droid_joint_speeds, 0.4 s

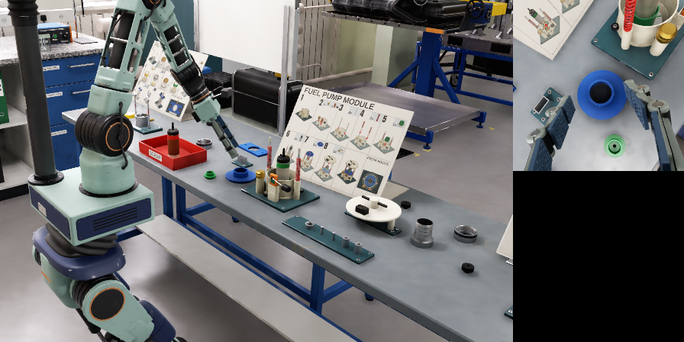R joints -11 19 16 124 -60 40 -66, 491 68 109, 40 -34 -85, -64 -77 1, 73. Torso joints 348. Base. Camera -539 -1217 725, 61 69 -39, 76 -65 2

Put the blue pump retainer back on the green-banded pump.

[-0.03, 0.34, -0.13, 0.02, -0.55, -0.20, 0.52, 0.50, -0.002, 0.000, 0.000, 0.000]
